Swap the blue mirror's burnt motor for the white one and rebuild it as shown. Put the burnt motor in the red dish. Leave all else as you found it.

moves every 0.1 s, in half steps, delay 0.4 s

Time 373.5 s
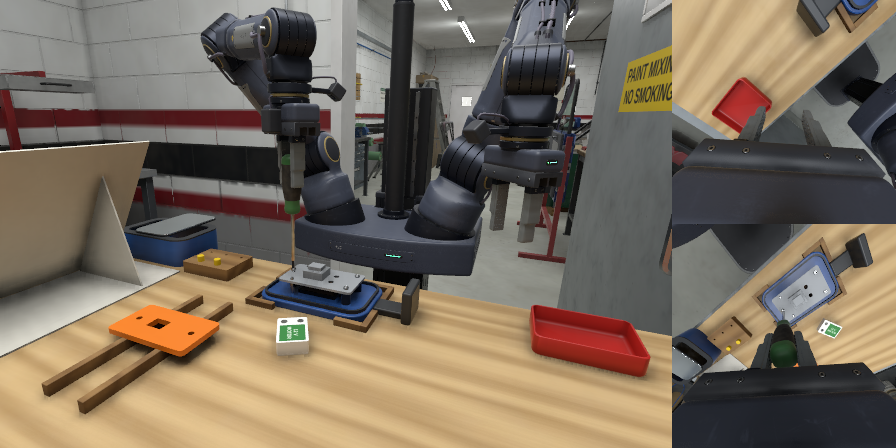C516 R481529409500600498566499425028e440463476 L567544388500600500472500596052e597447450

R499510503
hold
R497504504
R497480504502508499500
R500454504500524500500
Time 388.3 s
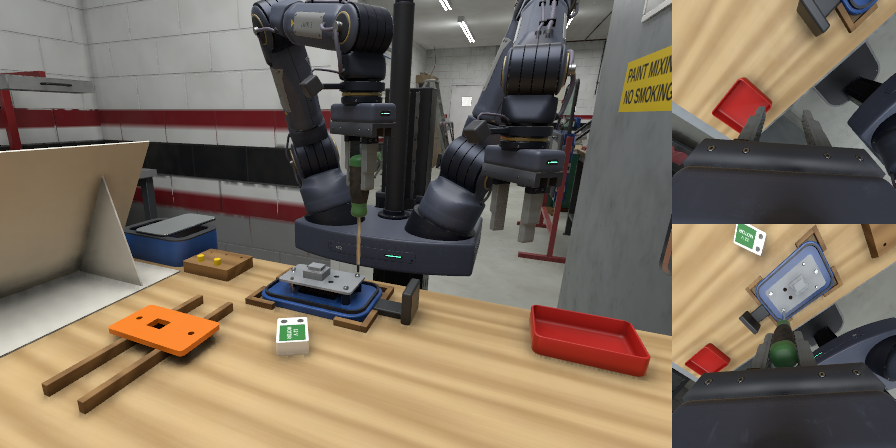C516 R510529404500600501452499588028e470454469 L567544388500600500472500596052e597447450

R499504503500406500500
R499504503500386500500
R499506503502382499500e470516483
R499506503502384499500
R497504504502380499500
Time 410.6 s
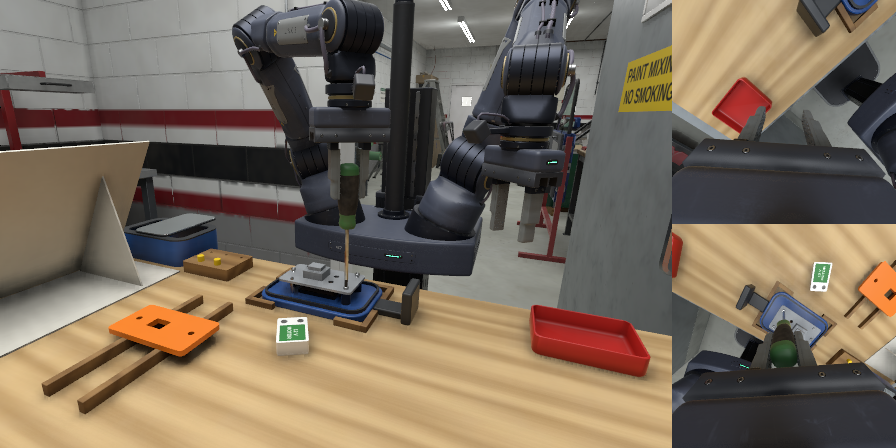C516 R505531392499600501407500464028e462464456 L567544388500600500472500596052e597447450

R497504504500378500500
R497504504500380500500
R499504503500382500500e482528484
R499504503500380500500
R498504501500382500500
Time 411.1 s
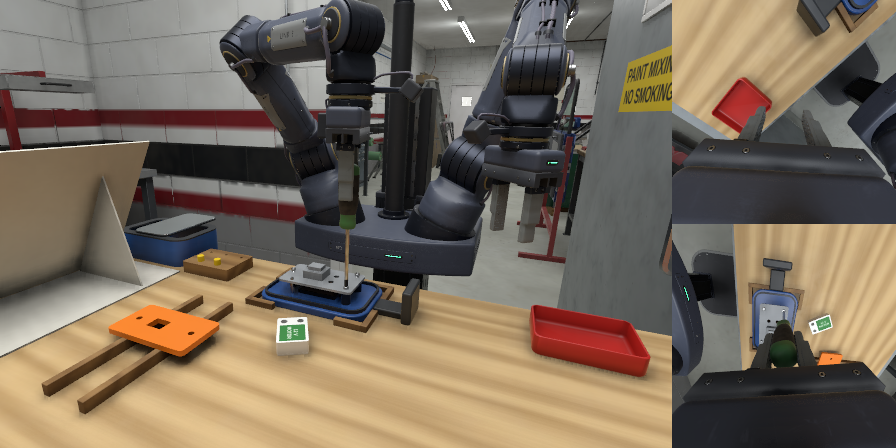C516 R505531392499600500491500400028e456469453 L567544388500600500472500596052e597447450

R499504503500380500500e482528484
R499504503500388500500
R499504503500428500500
R498504501500472500500
hold
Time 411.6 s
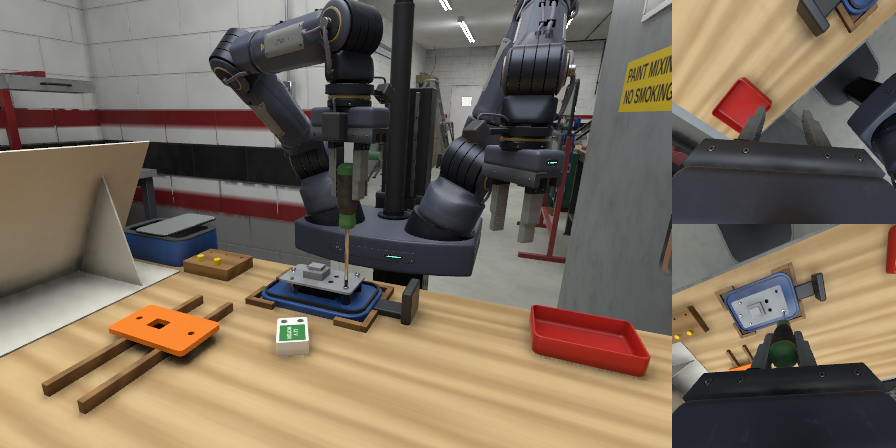C516 R505531392500600499586500449028e452475450 L567544388500600500472500596052e598447450

hold
R499494503500512500500
R499484503500530500500
R497484504498564501500
R499492503498596501500e510482511
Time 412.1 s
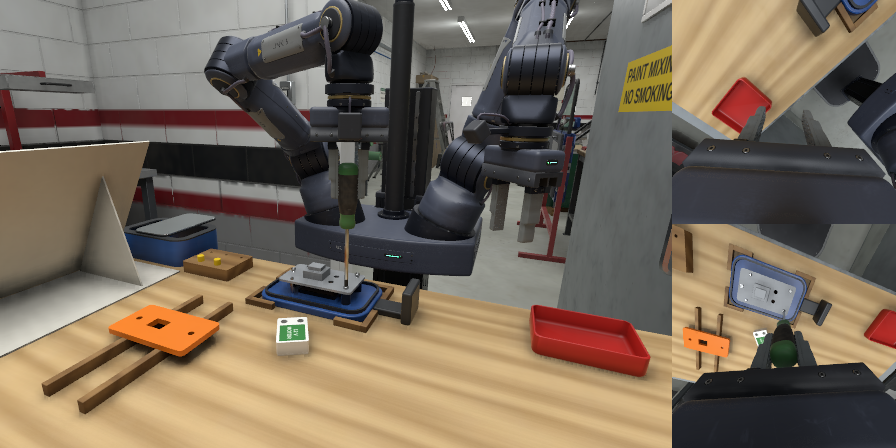C516 R505531392500600499600500500028e450479448 L567544388500600500472500596052e597447450

R499498503500612500500e511482510
R499500503500614500500
R499498503500614500500
R502498504500616500500e514480511
R499498503500614500500
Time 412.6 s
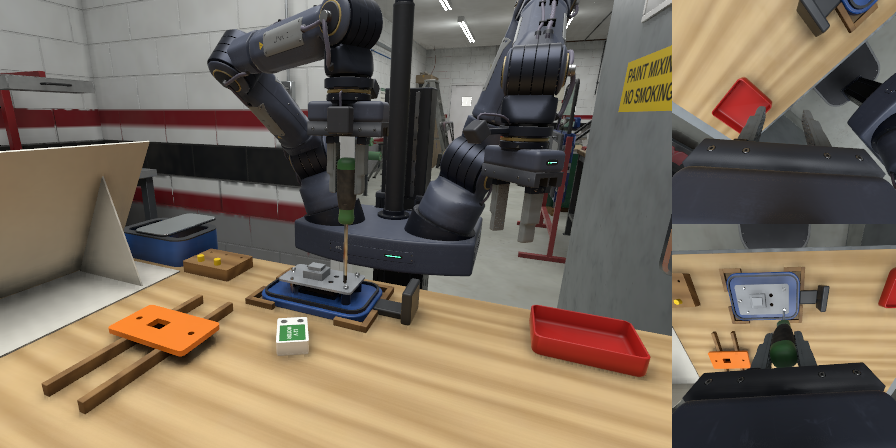C516 R505529392499600499590500457028e452475450 L567544388500600500472500596052e598447450

R499498503498614501500
R499498503498616501500
R499498503500614500500e516486510
R499498503500616500500
R499498503500612500500
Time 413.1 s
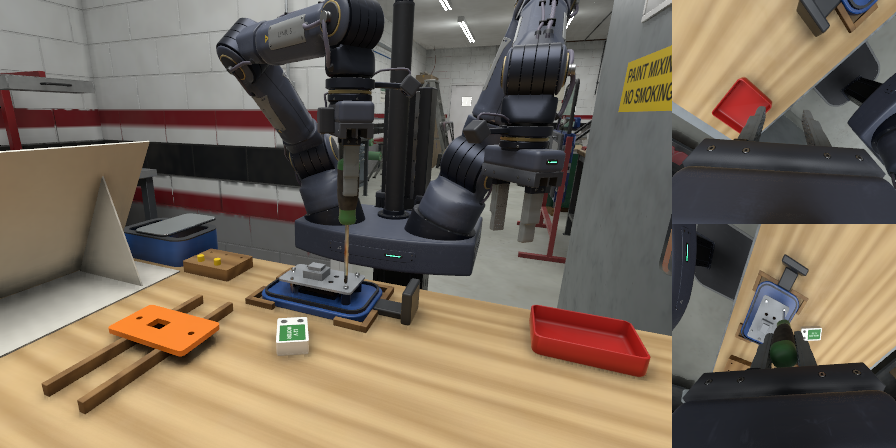C516 R505529392499600500506500400028e456469453 L567544388500600500472500596052e597446450

R502498504500612500500
R502498504500614500500
R499498503498614501500e513488509
R499498503498614501500
R499500503500616500500
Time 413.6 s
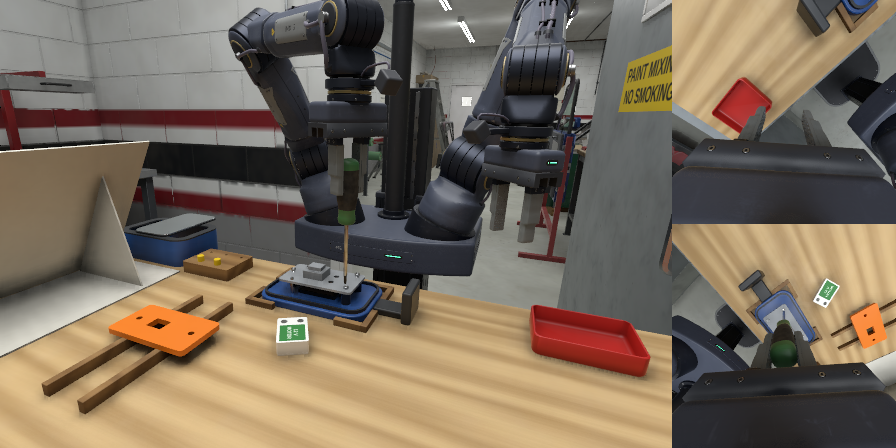C516 R505529392499600501415500448028e461464456 L567544388500600500472500596052e597447450

R499498503499616498500
R499498503497614499500
R499498503500614500500
R501498502500616500500
R499500503500606500500
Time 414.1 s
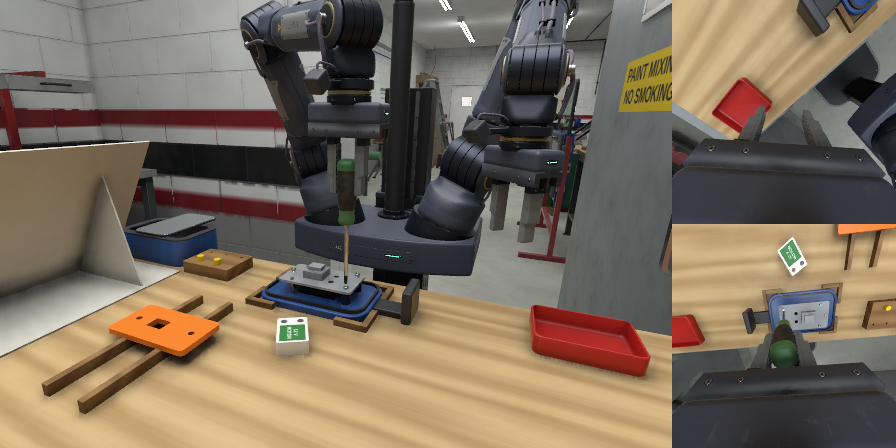C516 R505529392500600501414499550028e467460459 L567544388500600500472500596052e597447450

R499508503500560500500
R499514503498506501500e495506494
R499510503500448500500
R499504503500406500500
R499504503500388500500
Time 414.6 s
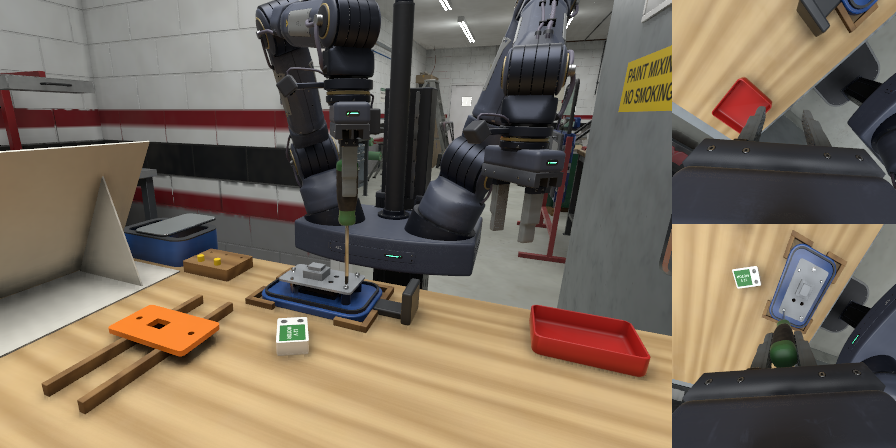C516 R505529392501600501500499600028e473457462 L567544388500600500472500596052e597447450

R499504503500382500500
R497504504502382499500
R497504504502382499500
R497504504500382500500e473520484
R499504503500384500500
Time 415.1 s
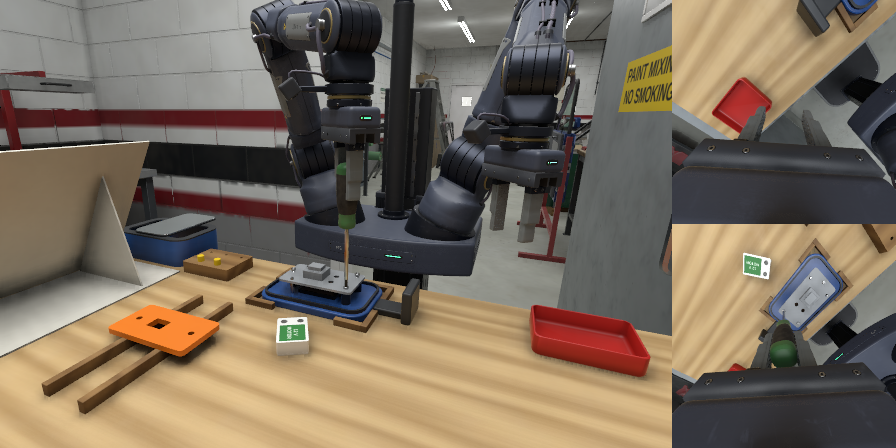C516 R505531392500600500452500588028e470459461 L567544388500600500472500596052e597447450

R499504503500384500500
R499504503500380500500
R499504503500382500500
R499504503500380500500e476524482
R499504503500380500500
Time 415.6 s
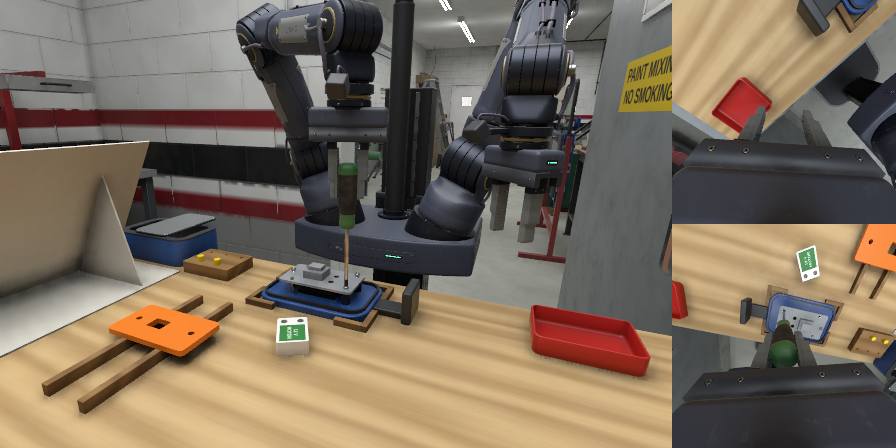C516 R505531392500600500400500499028e464463458 L567544388500600500472500596052e598447450

R497504504500380500500
R497504504500384500500
R499504503500382500500
R498504501500382500500e478528482
R498504501500384500500
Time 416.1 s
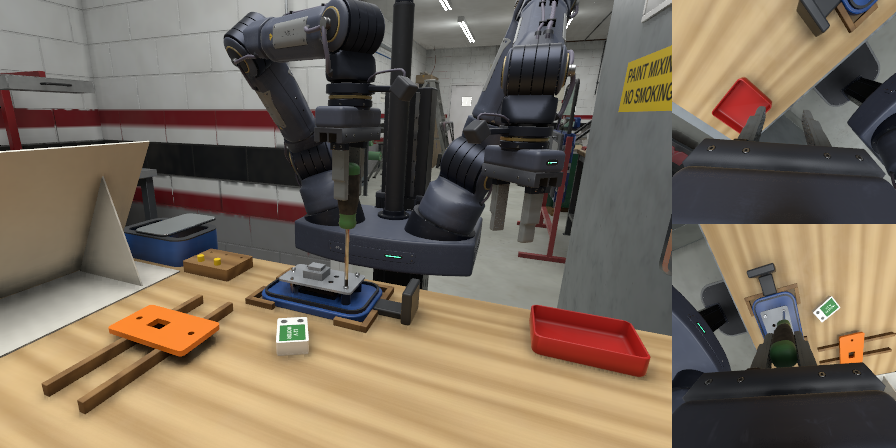C516 R505530392499600500455500411028e458467454 L567544388500600500472500596052e598447450

R498504501500382500500
R499504503500380500500
R499504503500384500500e482530484
R499504503500392500500
R497504504500430500500
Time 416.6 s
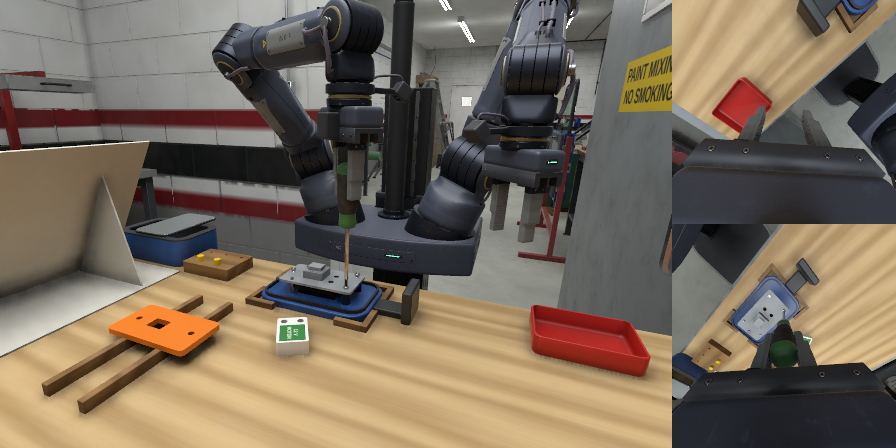C516 R505530392499600499556500417028e453473451 L567544388500600500472500596052e597447450

hold
R498504501500494500500
R498504501
hold
R499502503500502500500
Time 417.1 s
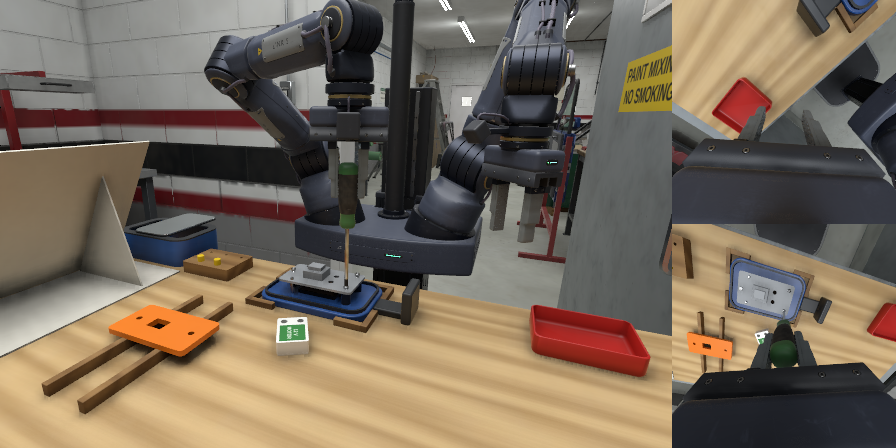C516 R505530392500600499600500497028e450478448 L567544388500600500472500596052e597446450

R499494503500512500500
R499484503500528500500
R497484504500562500500
R497492504498596501500e510482511
R499498503498612501500
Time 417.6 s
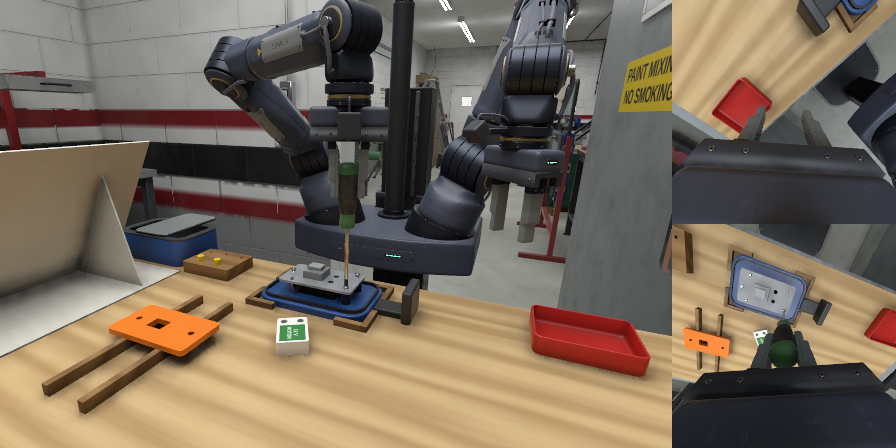C516 R505530392500600499600500499028e450479448 L567544388500600500472500596052e597446450

R501498502500612500500
R499498503500614500500
R499498503500616500500
R500498504500616500500e513484509
R501498502498614501500
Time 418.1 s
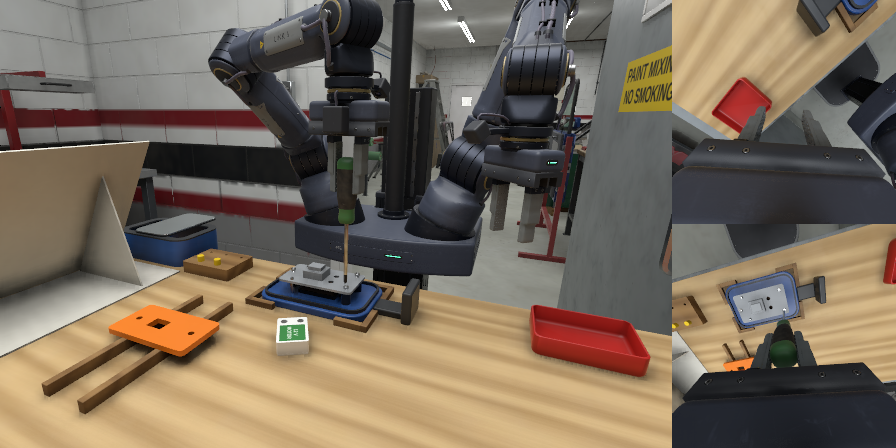C516 R505529392499600499579500438028e453474450 L567544388500600500472500596052e598447450

R499500503498616501500
R499498503500616500500
R500498504499614498500
R499498503500612500500e515486508
R499498503500612500500
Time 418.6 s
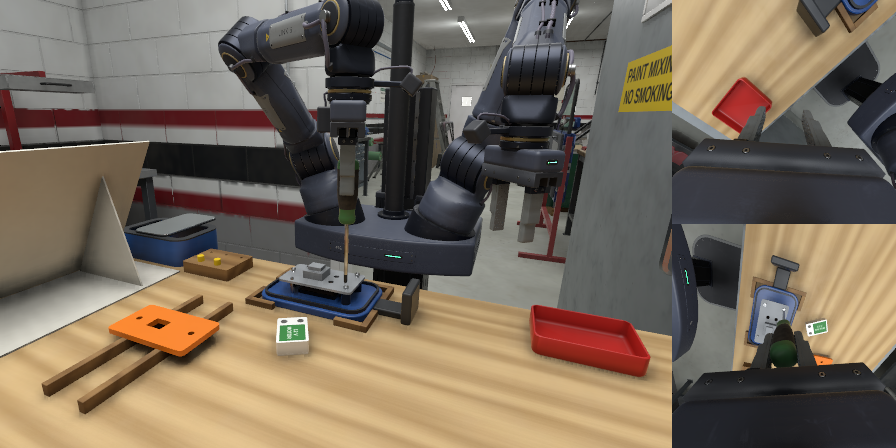C516 R505529392499600500484500401028e457469453 L567544388500600500472500596052e598447450

R501500502500614500500
R500498504500614500500
R499498503498614501500
R499498503498614501500e517490508
R499498503500616500500
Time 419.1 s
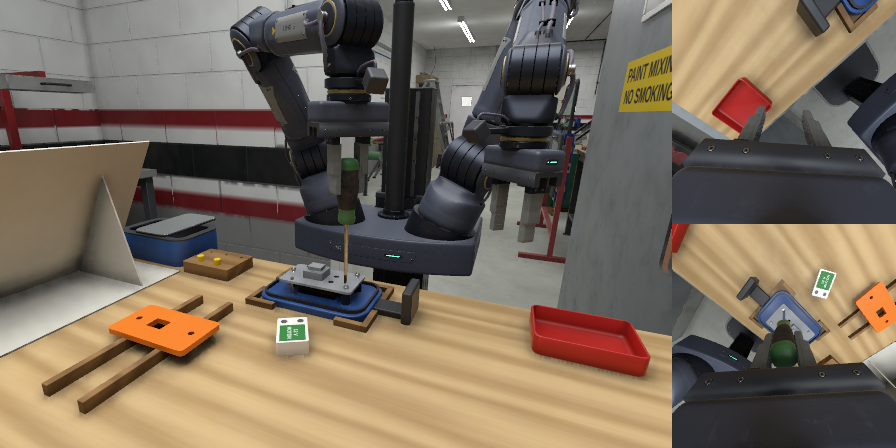C516 R505529392499600501406500467028e462464457 L567544388500600500472500596052e597447450

R499498503499614498500
R501498502499614498500
R499498503500612500500
R499500503500604500500
R499508503500562500500
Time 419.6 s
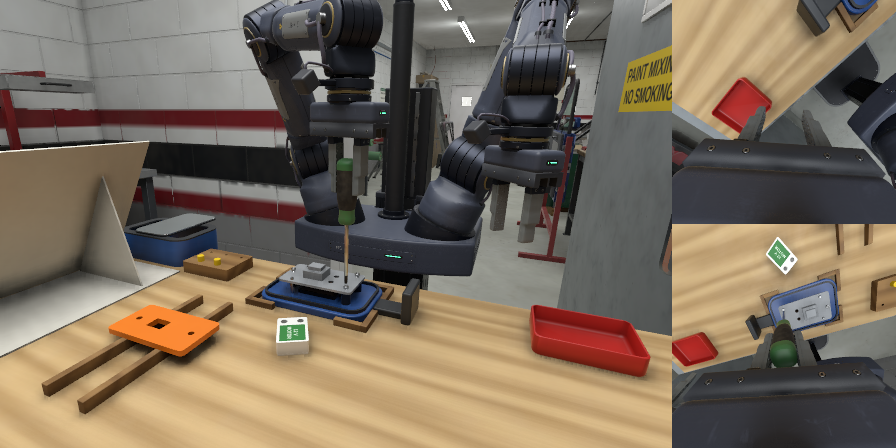C516 R505529392500600501426499567028e467460460 L567544388500600500472500596052e597447450

R499514503500508500500
R499510503498448501500
R500504504500404500500e476514487
R499504503500384500500
R499504503500384500500
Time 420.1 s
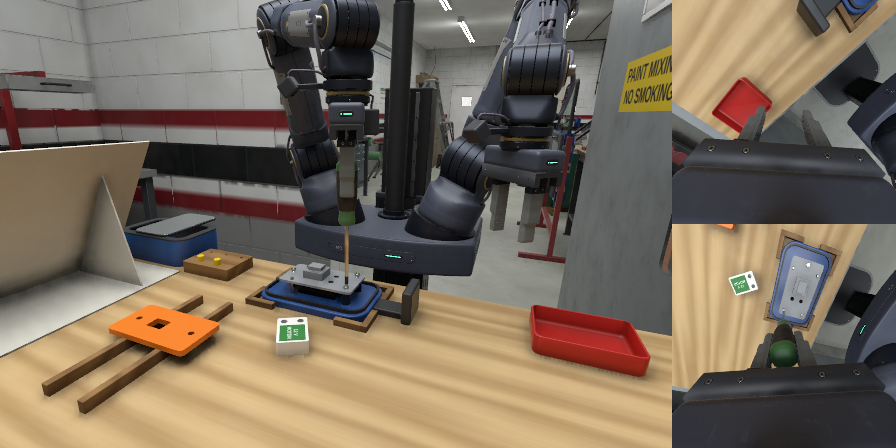C516 R505530392501600500507499600028e473457462 L567544388500600500472500596052e598447450

R499504503500382500500
R499504503500380500500
R497504504502380499500e473520484
R497504504500382500500
R497504504500380500500
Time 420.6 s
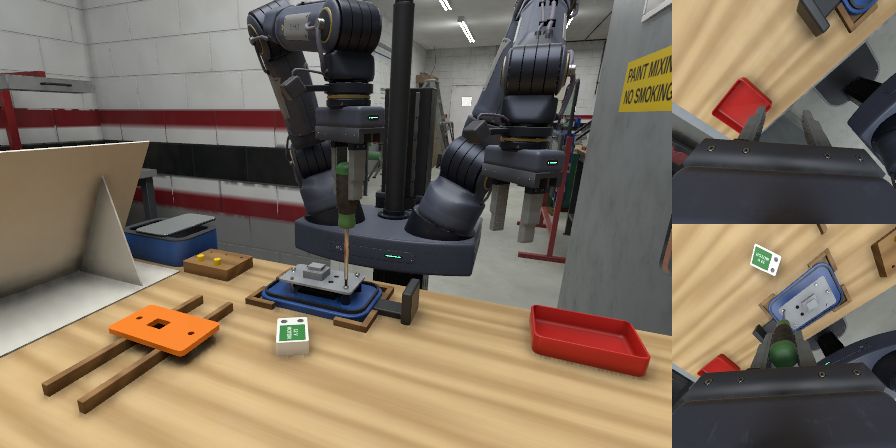C516 R505530392500600500435500576028e468459460 L567544388500600500472500596052e597447450

R499504503500380500500
R499504503501384502500e478524482
R499504503501384502500
R496504502500380500500
R496504502500380500500
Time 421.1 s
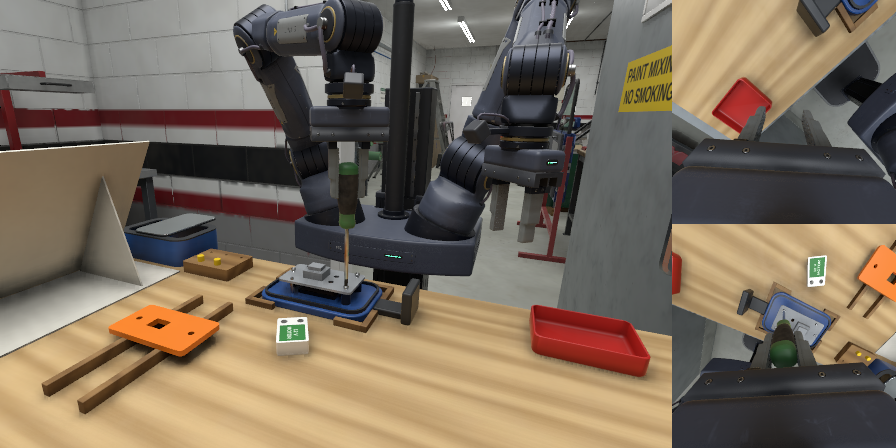C516 R505530392500600500403500477028e462463457 L567544388500600500472500596052e597447450

R499504503500382500500
R499504503500382500500e479526483
R499504503500380500500
R499504503500380500500
R499504503500382500500
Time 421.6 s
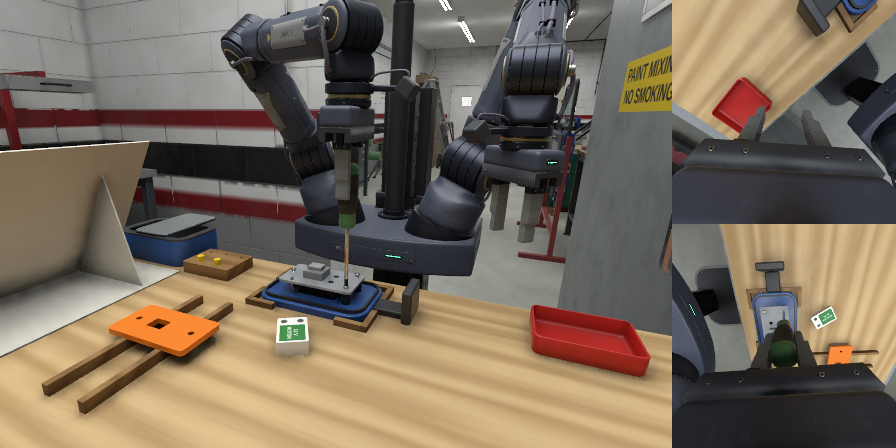C516 R505530392499600500474500403028e457468454 L567544388500600500472500596052e597447450

R499504503500380500500e481530483
R499504503500382500500
R496504502502388499500
R496504502500430500500
R499504503500474500500
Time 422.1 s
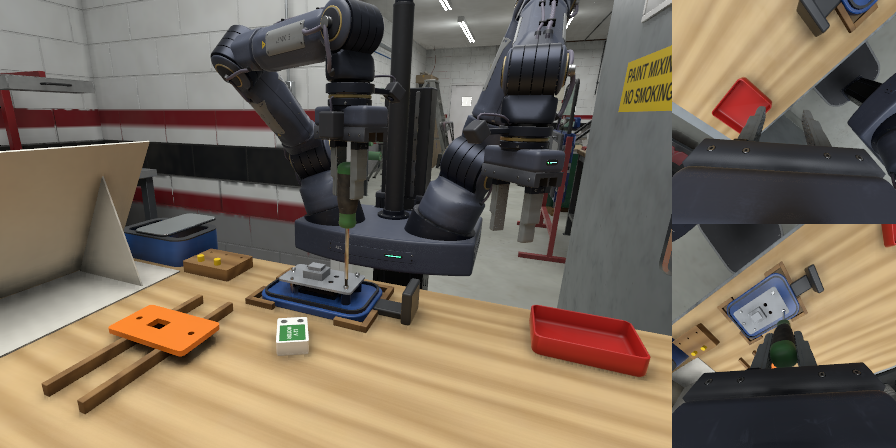C516 R505530392499600499573500432028e453474450 L567544388500600500472500596052e597447450

R499504503
hold
R499502503500502500500
R499494503500510500500
R499484503500526500500
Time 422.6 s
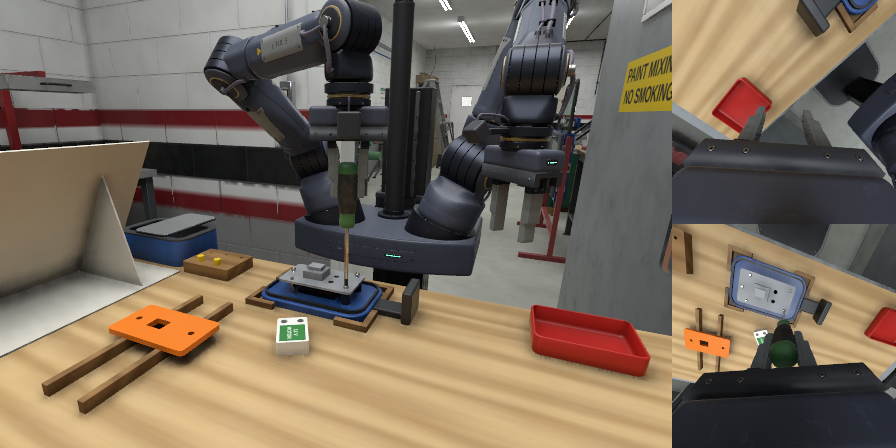C516 R505530392500600499600500499028e450479448 L567544388500600500472500596052e597446450

R499484503500562500500e508488507
R499492503500596500500e509484509
R499498503500612500500e512480512
R499498503498616501500
R499498503500614500500
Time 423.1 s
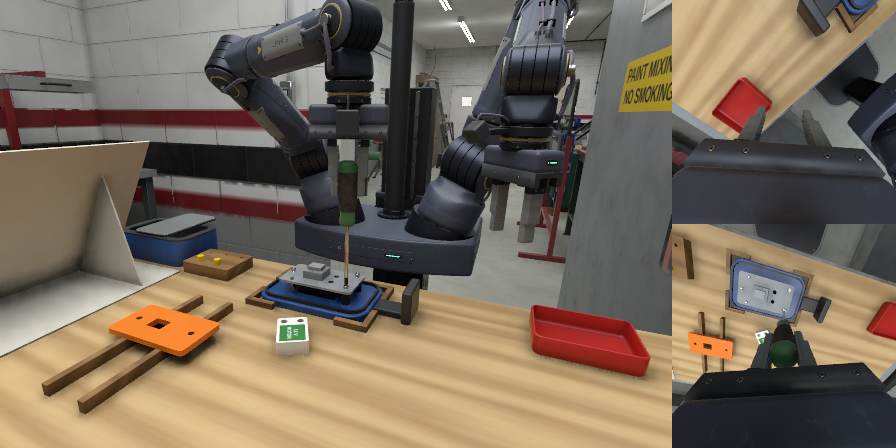C516 R505529392500600499600500490028e451477448 L567544388500600500472500596052e597447450

R499498503500616500500
R499498503500612500500e513484509
R499498503498616501500
R499498503500616500500
R500498504500614500500
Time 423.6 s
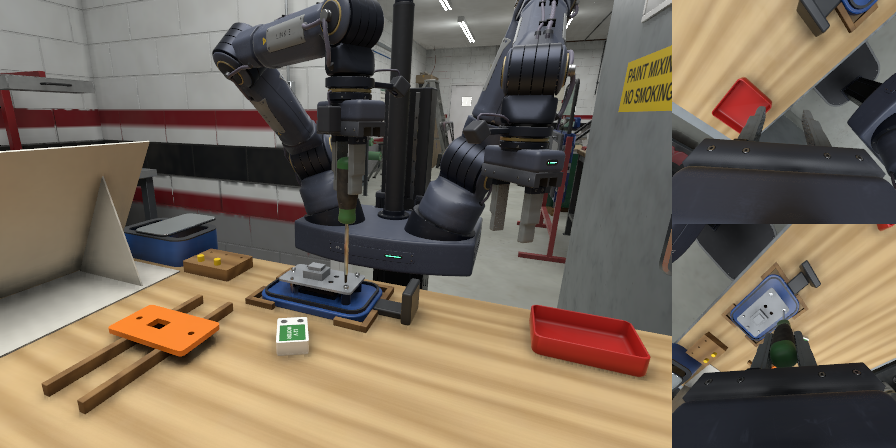C516 R505528392499600500545500411028e454472452 L567544388500600500472500596052e598447450

R501498502500614500500e515486508
R499500503500616500500
R499500503500612500500
R499498503498616501500
R500498504498616501500
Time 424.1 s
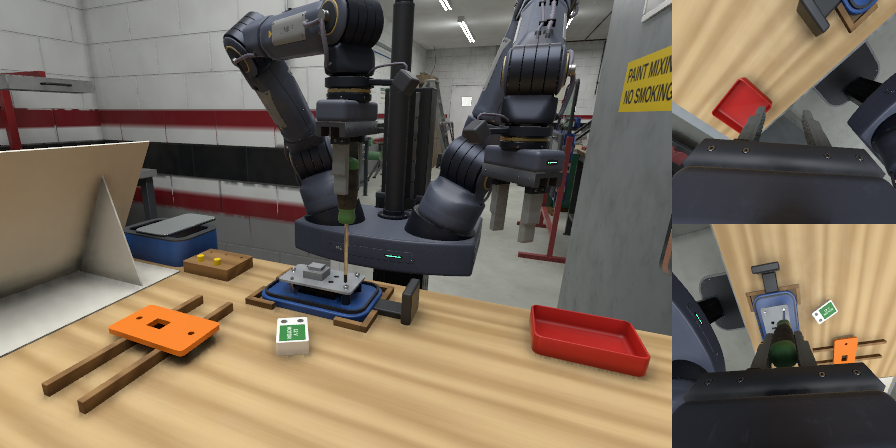C516 R505528392499600501445500417028e459466455 L567544388500600500472500596052e598447450

R500498504500612500500
R499498503500614500500e517490508
R500498500500614500500
R499498503499616498500
R499498503497614499500
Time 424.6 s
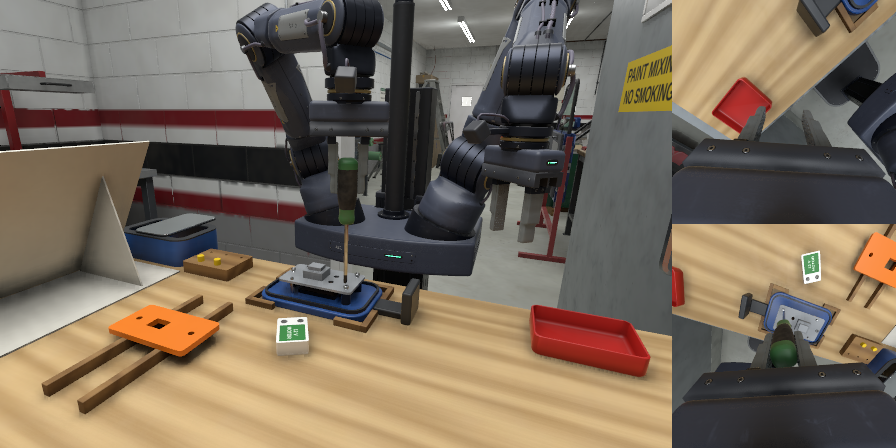C516 R505529392499600501400499509028e464462458 L567544388500600500472500596052e597447450

R499498503498614501500
R501500502500606500500
R499506503500562500500
R499514503500506500500e495506494
R499510503500448500500e481510489
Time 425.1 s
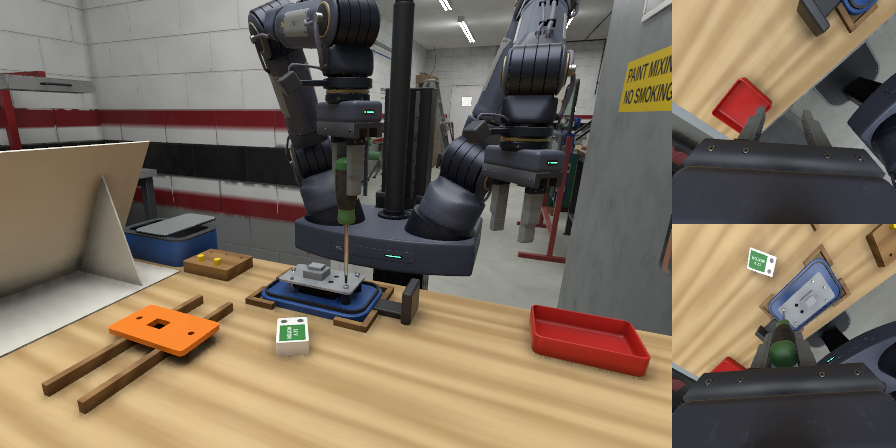C516 R505529392501600500460500592028e470458461 L567544388500600500472500596052e597447450

R499504503500406500500e476512487
R499504503500388500500
R499504503500384500500
R497504504500382500500
R497504504500384500500
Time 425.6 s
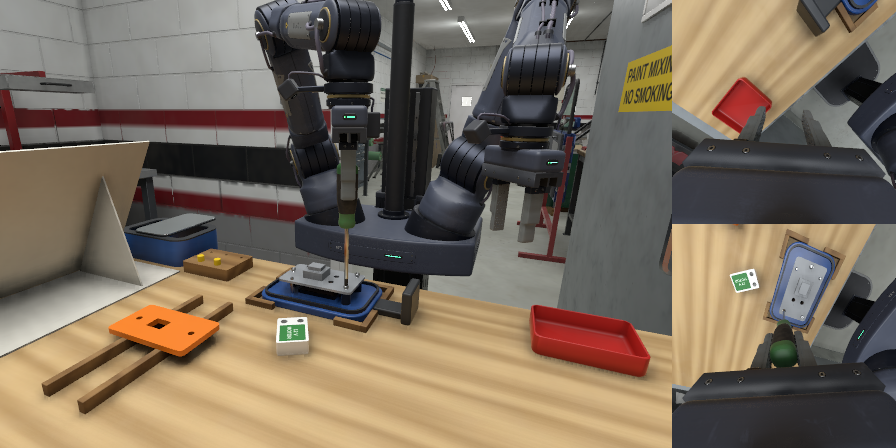C516 R505530392501600500491500600028e471458461 L567544388500600500472500596052e597447450

R499504503500384500500
R499504503500382500500e476522482
R499504503500382500500
R497504504500384500500
R499504503500384500500
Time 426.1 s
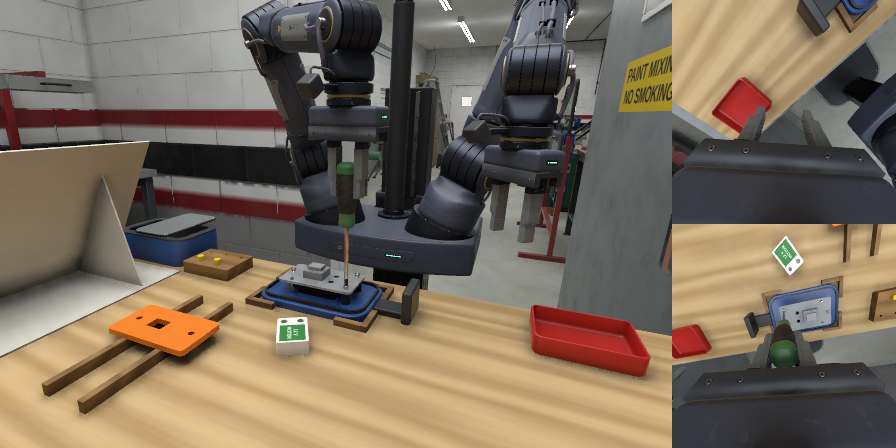C516 R505530392500600500409500541028e466461459 L567544388500600500472500596052e597447450

R499504503500380500500
R499504503500384500500e476526482
R499504503500384500500
R498504501500380500500
R499504503500382500500
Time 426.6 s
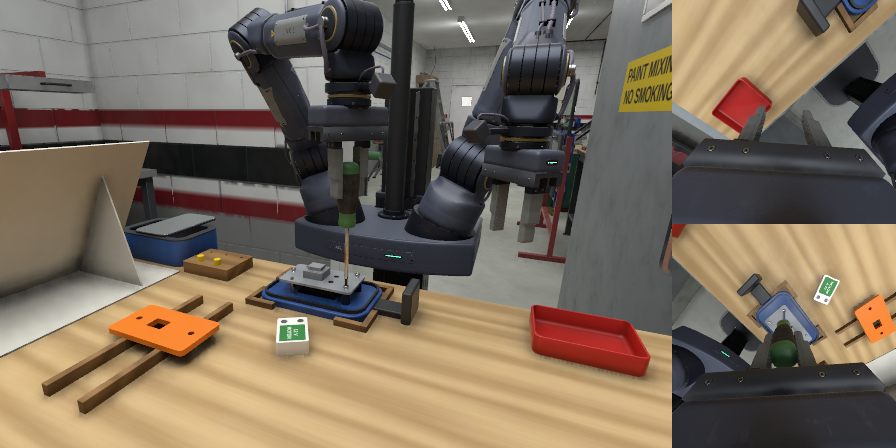C516 R505530392499600500422500438028e460465456 L567544388500600500472500596052e597447450

R499504503500384500500
R499504503500382500500e479528483
R499504503500382500500
R499504503500384500500
R499504503500382500500
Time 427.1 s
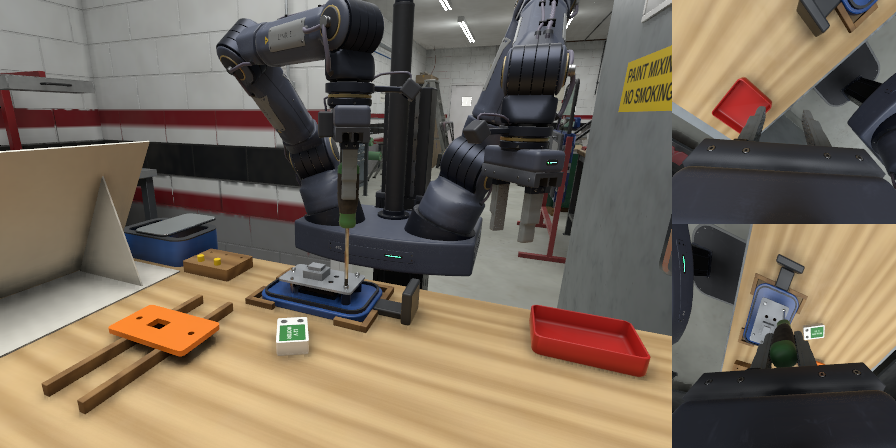C516 R505530392499600500517500402028e455471452 L567544388500600500472500596052e597447450

R499504503500388500500e484530485
R496504502500432500500
R496504502502474499500
hold
R499504503500498500500
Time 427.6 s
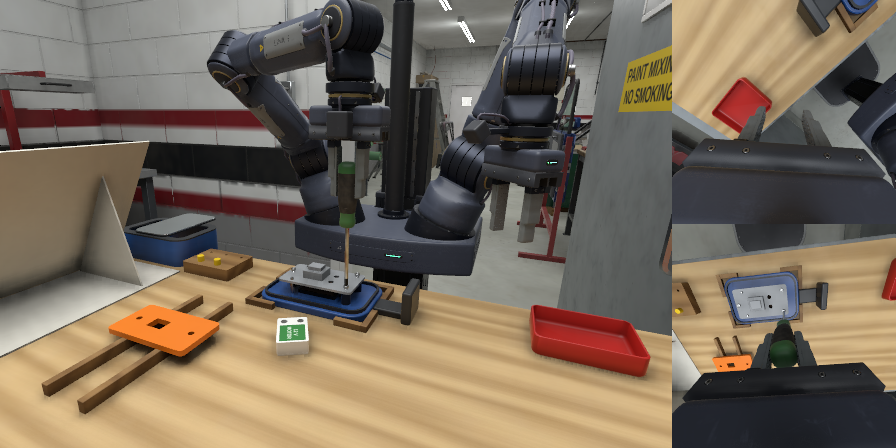C516 R505530392499600499595500470028e451477449 L567544388500600500472500596052e597447450

hold
R499502503500502500500
R499492503500514500500
R499484503500534500500
R500486504500570500500
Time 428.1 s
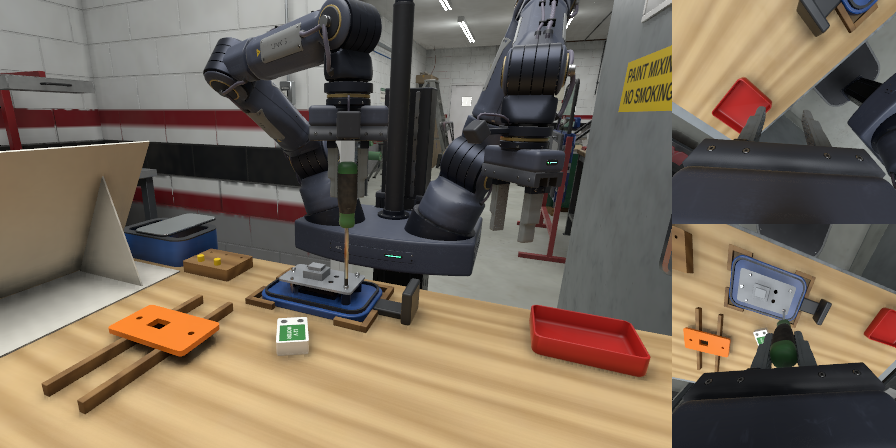C516 R505530392500600499600500500028e450479448 L567544388500600500472500596052e597447450

R500494504500600500500
R499498503500614500500e513480509
R501498502498616501500
R499498503500612500500
R499498503500614500500
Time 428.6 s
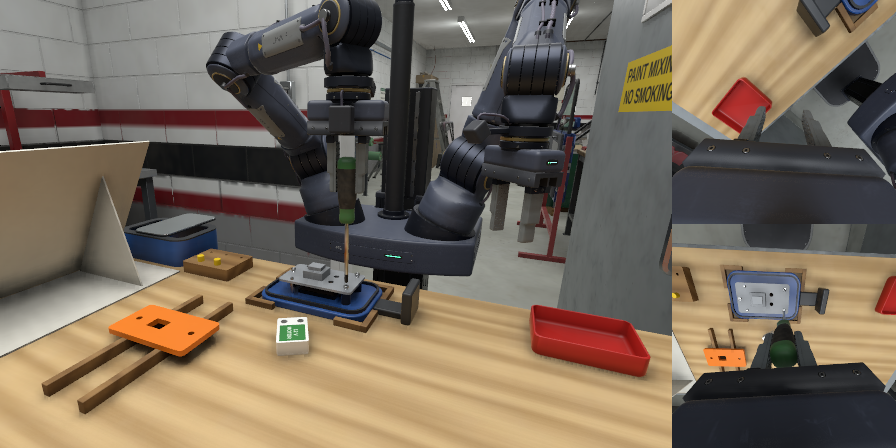C516 R505528392500600500593500462028e451477449 L567544388500600500472500596052e598447450

R499498503500616500500e515484508
R501498502500616500500
R499498503500614500500
R499498503500616500500
R500498504500614500500
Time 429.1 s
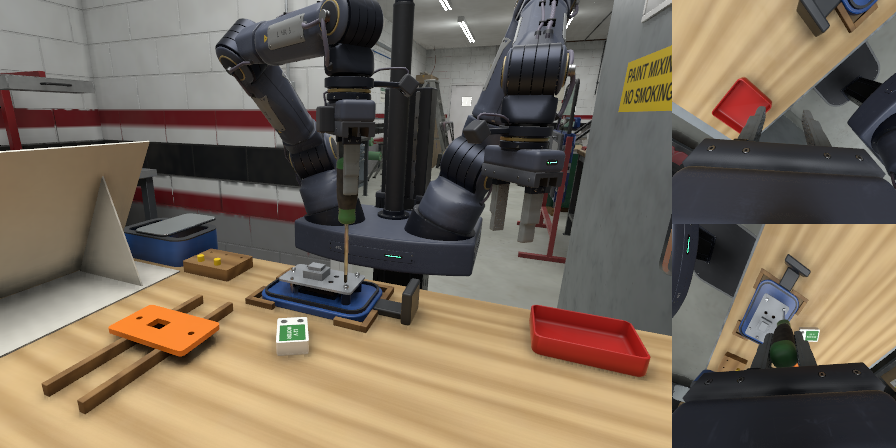C516 R505528392499600500511500401028e455470453 L567544388500600500472500596052e598447450

R499498503500612500500e515486508
R499498503500614500500
R499500503500614500500
R499498503500614500500
R501498502500614500500
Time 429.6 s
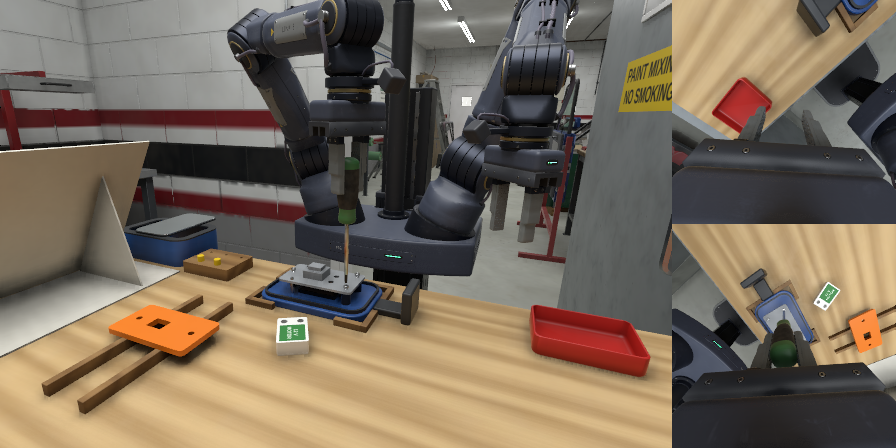C516 R505528392499600501418500442028e460465456 L567544388500600500472500596052e598447450

R499498503498612501500e518490509
R500498504498614501500
R500498504500616500500
R501498502500614500500
R498500501500614500500
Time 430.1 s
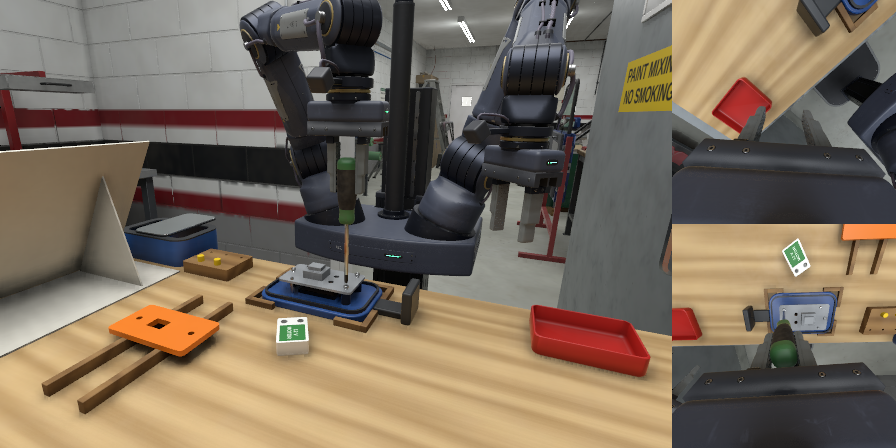C516 R505529392500600501410500544028e466461459 L567544388500600500472500596052e597447450

R499502503500600500500
R499508503498550501500
R499512503498494501500
R499508503500438500500e480510490
R499504503500402500500e471514485
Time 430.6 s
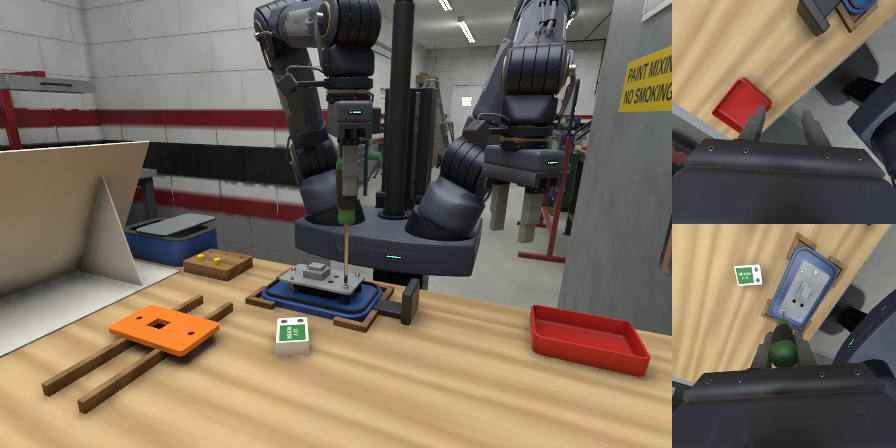C516 R505529392501600501495499600028e472458462 L567544388500600500472500596052e598447450

R497504504502384499500
R497504504502384499500
R497504504500382500500
R499504503500382500500
R499504503500382500500
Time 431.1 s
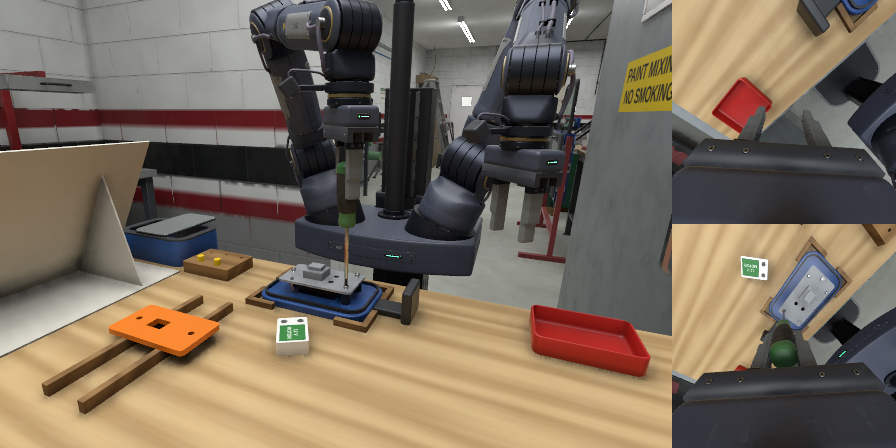C516 R505530392500600500458500591028e470458461 L567544388500600500472500596052e597447450

R499504503500382500500
R499504503500382500500e474522483
R499504503500382500500
R497504504500384500500
R499504503500382500500
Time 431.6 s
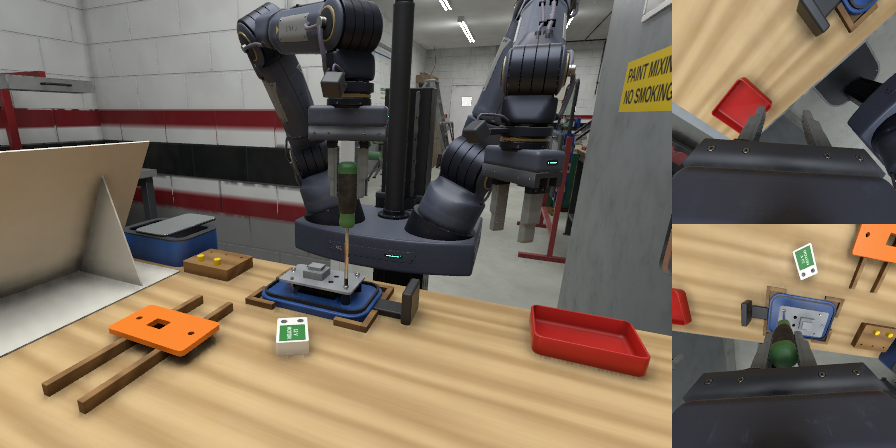C516 R505530392500600501400500506028e464462458 L567544388500600500472500596052e597447450

R499504503500380500500
R498504501500382500500e479526483
R499504503500384500500
R499504503500382500500
R499504503500382500500e479528483
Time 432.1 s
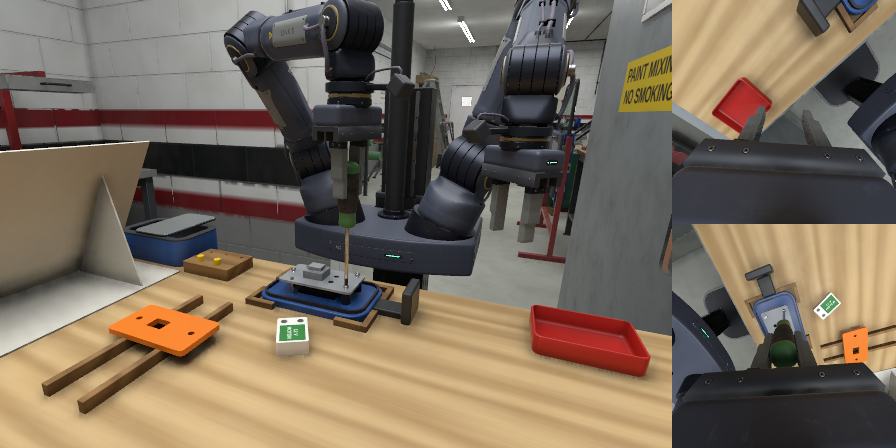C516 R505530392499600500449500414028e459466455 L567544388500600500472500596052e597447450

R499504503500382500500
R498504501500384500500
R498504501500384500500
R499504503500380500500e482532484
R499504503500394500500
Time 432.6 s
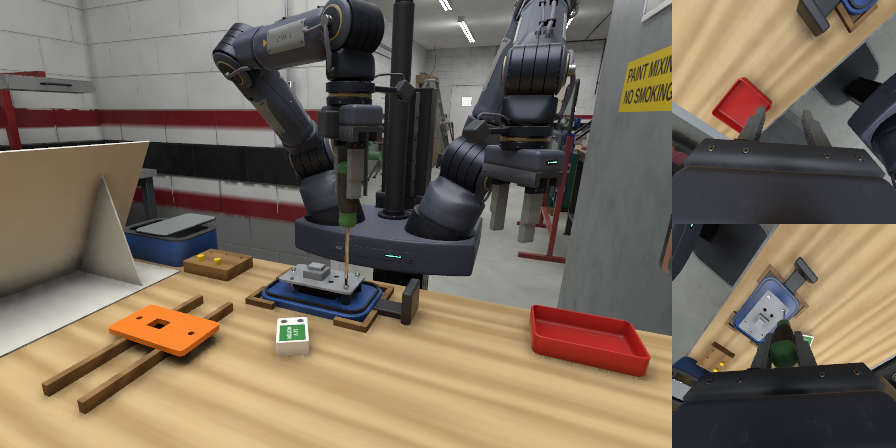C516 R505530392499600499552500415028e454472451 L567544388500600500472500596052e597447450

R497504504500438500500
R496504502499478498500
hold
hold
R501494502500510500500
